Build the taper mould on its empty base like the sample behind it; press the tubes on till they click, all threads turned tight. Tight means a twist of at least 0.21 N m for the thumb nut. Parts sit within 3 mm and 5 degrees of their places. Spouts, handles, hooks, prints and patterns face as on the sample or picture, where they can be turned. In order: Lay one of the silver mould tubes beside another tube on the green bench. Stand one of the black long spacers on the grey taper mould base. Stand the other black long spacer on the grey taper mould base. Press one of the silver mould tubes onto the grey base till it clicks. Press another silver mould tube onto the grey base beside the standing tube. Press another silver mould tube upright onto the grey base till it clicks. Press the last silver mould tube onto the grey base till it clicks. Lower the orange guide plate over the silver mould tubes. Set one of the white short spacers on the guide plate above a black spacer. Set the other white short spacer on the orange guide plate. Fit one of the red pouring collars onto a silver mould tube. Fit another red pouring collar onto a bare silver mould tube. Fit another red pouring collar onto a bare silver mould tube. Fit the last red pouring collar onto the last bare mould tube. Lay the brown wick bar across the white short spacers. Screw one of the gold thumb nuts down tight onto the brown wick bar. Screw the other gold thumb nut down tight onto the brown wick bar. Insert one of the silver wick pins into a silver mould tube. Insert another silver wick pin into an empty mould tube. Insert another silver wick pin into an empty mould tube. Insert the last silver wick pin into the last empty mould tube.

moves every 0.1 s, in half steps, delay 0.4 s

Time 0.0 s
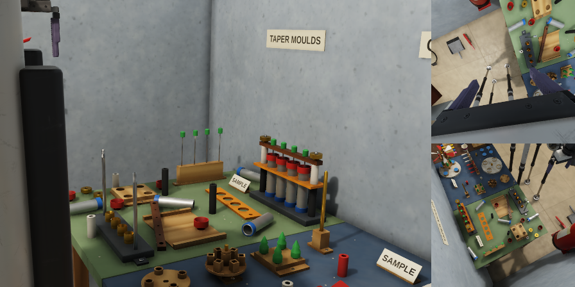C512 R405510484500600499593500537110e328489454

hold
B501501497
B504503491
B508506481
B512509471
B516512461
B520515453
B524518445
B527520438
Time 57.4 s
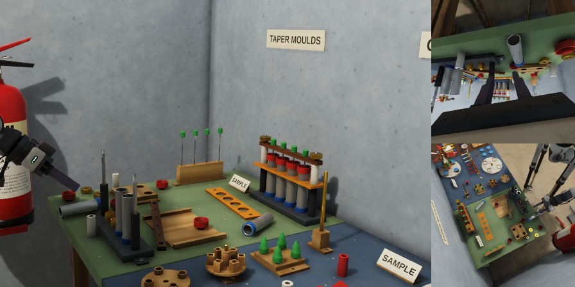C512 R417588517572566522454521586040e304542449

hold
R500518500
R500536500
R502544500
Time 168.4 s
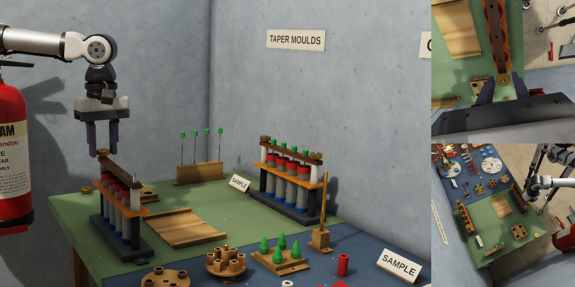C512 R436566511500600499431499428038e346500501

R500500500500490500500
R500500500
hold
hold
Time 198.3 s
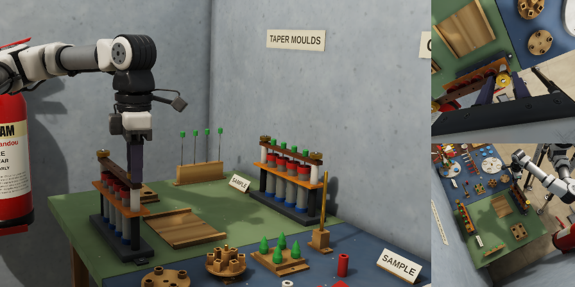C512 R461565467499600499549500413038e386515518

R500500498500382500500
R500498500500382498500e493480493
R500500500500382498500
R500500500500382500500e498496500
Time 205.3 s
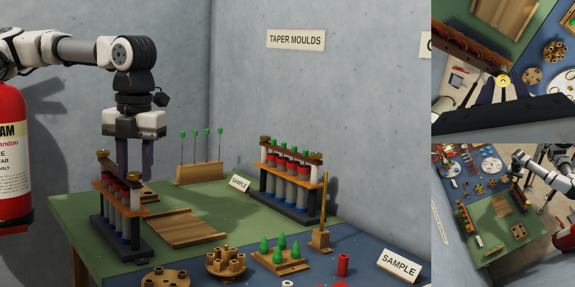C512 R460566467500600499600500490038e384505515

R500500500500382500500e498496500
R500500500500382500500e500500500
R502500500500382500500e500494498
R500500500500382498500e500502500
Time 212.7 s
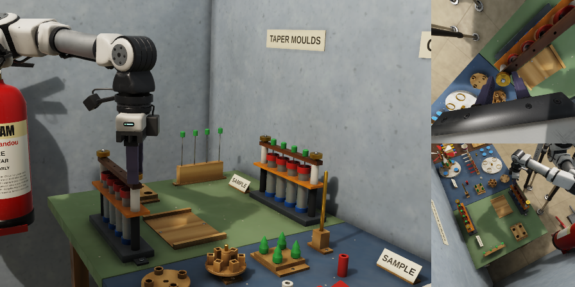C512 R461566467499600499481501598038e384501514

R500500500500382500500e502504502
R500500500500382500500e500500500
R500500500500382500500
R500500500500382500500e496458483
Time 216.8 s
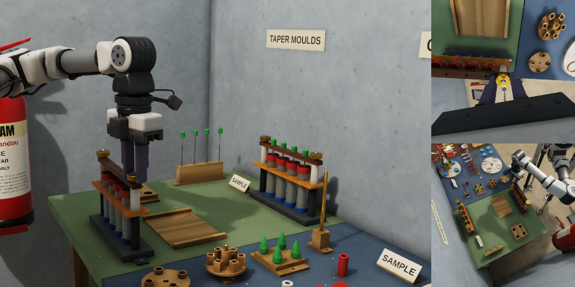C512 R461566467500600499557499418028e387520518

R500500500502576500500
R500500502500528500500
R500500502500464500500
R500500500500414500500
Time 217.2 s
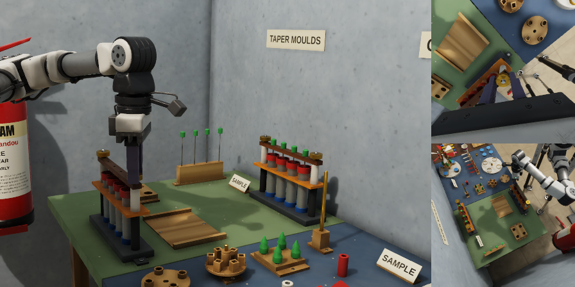C512 R461566467499600499479499402028e389524519

R500500498500388500500
R500500498500384500500e487452494
R500498500500382500500
R500498500500382500500
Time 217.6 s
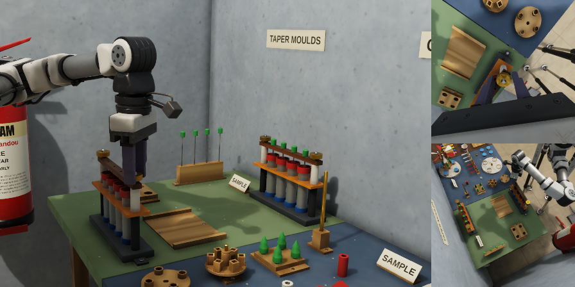C512 R461566467499600499493499400038e388523519

R500500500500382500500
R500500500500382500500
R500500500500382498500
R500500498500382498500
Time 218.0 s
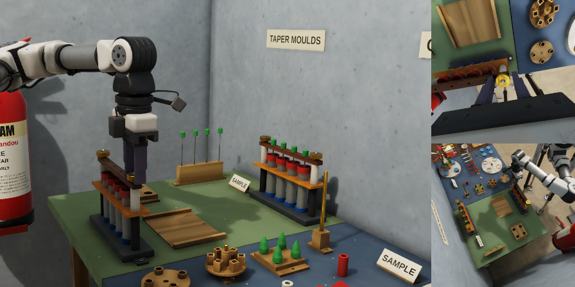C512 R461566467499600499568500427038e386514517

R500500498498382500500
R500500500498382500500e497484494
R500500502500382500500e496492498
R500500500500382500500e500508504
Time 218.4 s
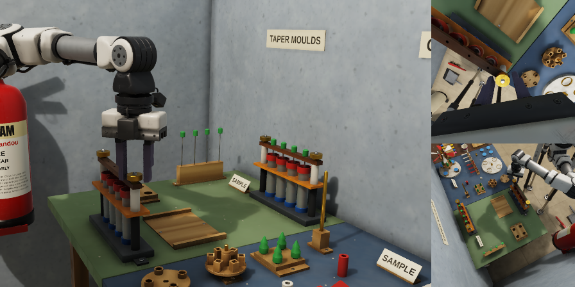C512 R461566467500600500600500501038e384504515

R500500500500382500500e498496500
R500500500500382498500e500508502
R500500500500382500500e498496498
R500500500500382500500e500500500
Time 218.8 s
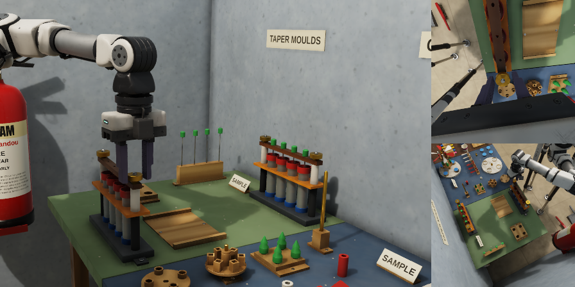C512 R461566467499600499567501574038e384501514

R500500500500382500500e500494498
R500500500500382500500e502504502
R500500500500382500500e500500500
R500500500500382500500e502504500
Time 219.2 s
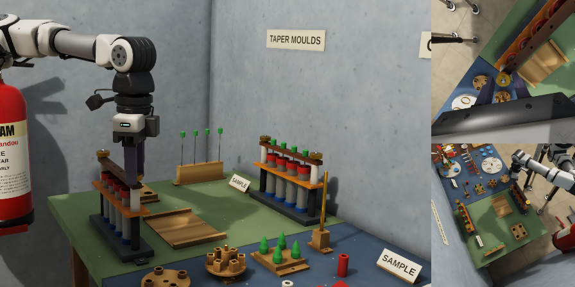C512 R461566467499600499491501600038e383501514

R500500500500382500500e500500500
R500500500500382500500e502504502
R500500500500382500500e502500500
R500500500500382500500
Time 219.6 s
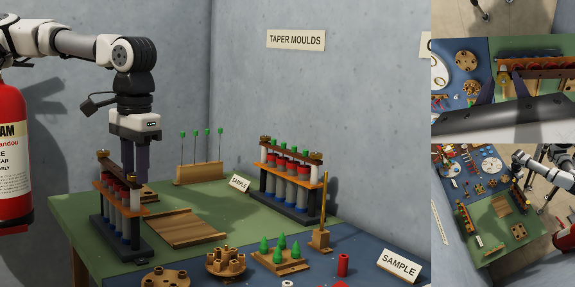C512 R461566467499600499421500561038e384501514

R500500500500382500500e496460483
R500500500502388500480e498468488
R500500500500424500500
R500500500500464500500
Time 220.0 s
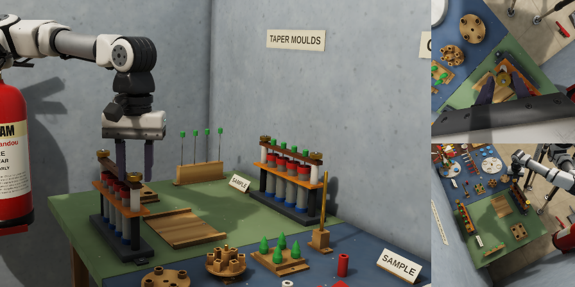C512 R461566467499600499401499483038e383500513

R500500500500490500500
hold
R500500500
hold
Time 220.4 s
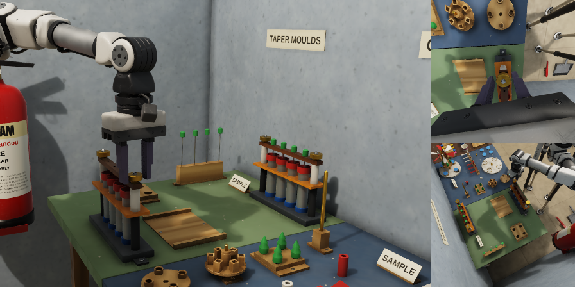C512 R461566467499600499425499434038e383496511

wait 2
R500500500500542500500e503526510
R500500500500586500500
R500500500500608500500
R500500500500610500500
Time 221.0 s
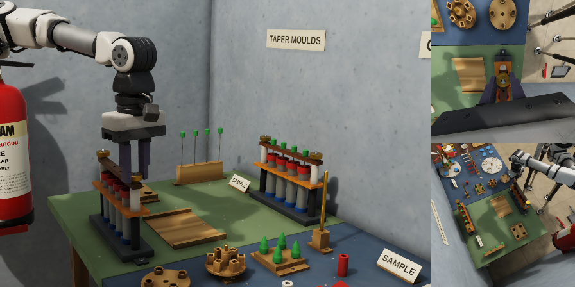C512 R461566467499600500426499433027e383495511

R500500502500610500500e508550515
R500500502500610500500
R502500502500610500500
R502500502500610500500
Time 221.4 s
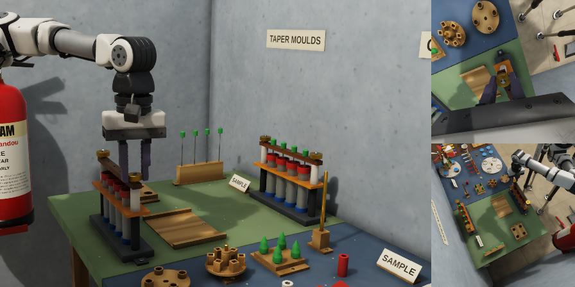C512 R460566467499600500401499483027e384504515

R502500502500610500500e511546509
R502500502500610500500
R502500502500610500500
R502500500500610500500e504512502
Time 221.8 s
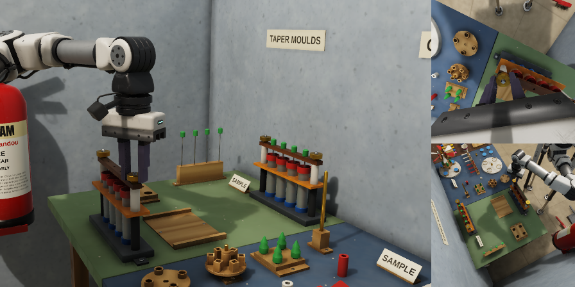C512 R460566467500600499418500557027e385513517

R502500500500610500500e500498500
R502500500500610500500
R502500500500610500500e502502500
R502500500500610500500e502494498
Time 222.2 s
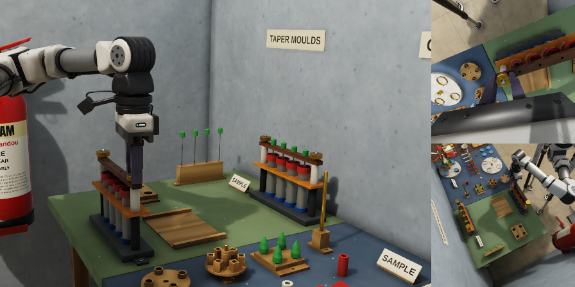C512 R460566467499600499481501598027e387520518

R502500500500610500500
R502500500500610500500e498502502
R502500500500610500500e502494498
R502500498500610500500
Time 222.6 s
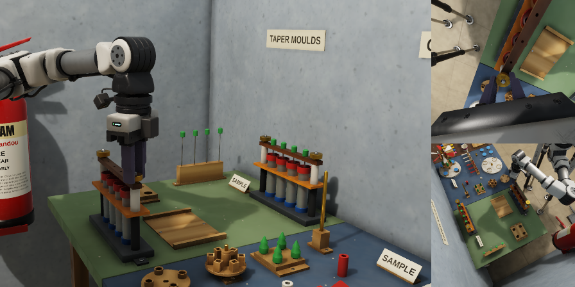C512 R460566467499600499555501584027e387520518

R502500498500610500500e498490500
R500500498500608500500
R500500498500590500500e500498500
R500500500500570500500
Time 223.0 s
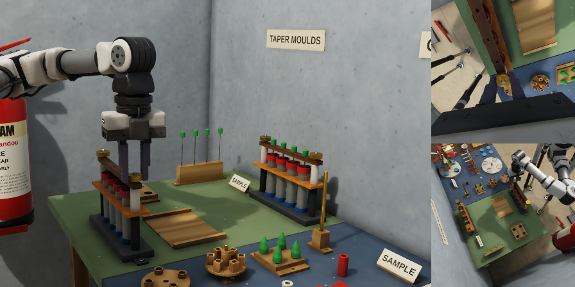C512 R460566467499600499597501522027e387521519

R500500500500558500500e502504500
R500500498500556500500e496482498
R500500498500558500500
R500500500500556500500
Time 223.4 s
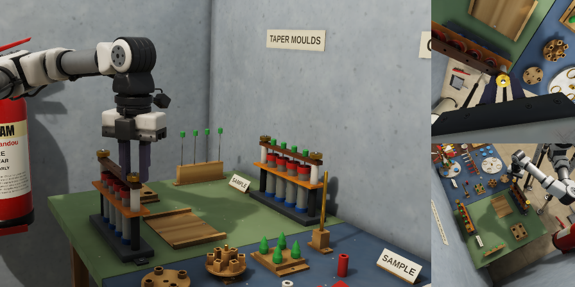C512 R461566467499600499590500456027e387521519

R500500500500494500500
R500500500500472500500
hold
hold
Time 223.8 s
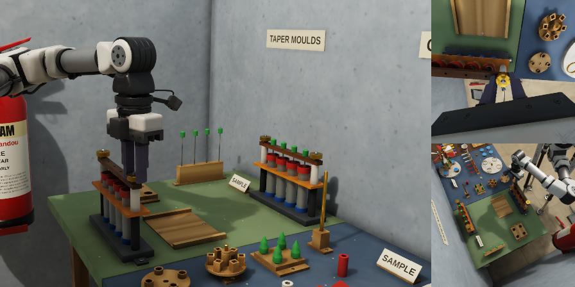C512 R461567467499600499566500425027e387520518

hold
R500500500500510500500
R500500500500522500500
R500500500500522500500
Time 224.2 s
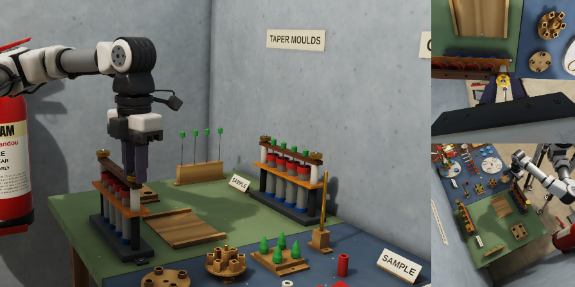C512 R461567467499600499571500430027e387519518

hold
hold
R500500500500504500515
hold
hold
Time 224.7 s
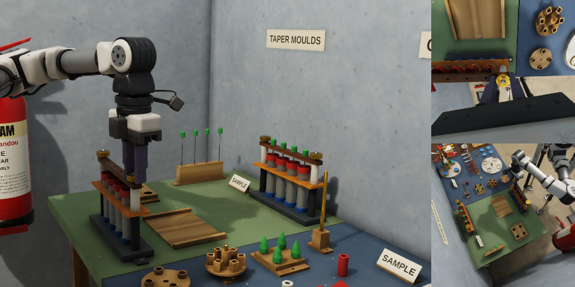C512 R461567467499600499564500423027e387520518

hold
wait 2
R500496500500500500492
R501472504500494498500
R502446512502486498500
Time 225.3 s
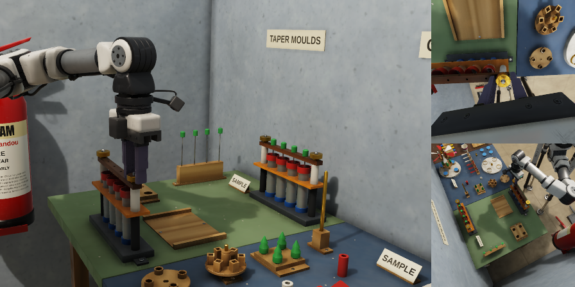C512 R461567467499600499563500423042e387520518

R507434543504478497500e467430486
R513436572507472495500e456430482
R516446599507470493500e454454484
R517460609507470493500
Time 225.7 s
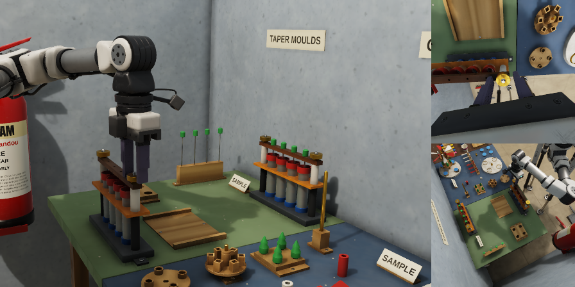C512 R461563468500600499565499424034e387517518

R518472617509470493500
R518480617511470495500
R518484617511470495500
R518490617511470495500
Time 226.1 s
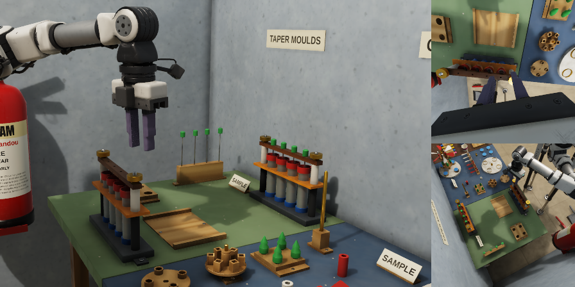C512 R463551483504600504578500438034e378507515

R518494619511470495500
R518496619511470495500
R518500619512470498500
R518504619512470498500
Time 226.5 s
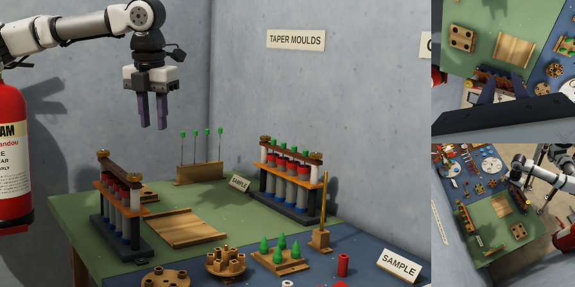C512 R467547507505599511590500456034e376506514

R518506619512470498500
R518508619512470498500
R518512617512470499500
R518516617512470499500
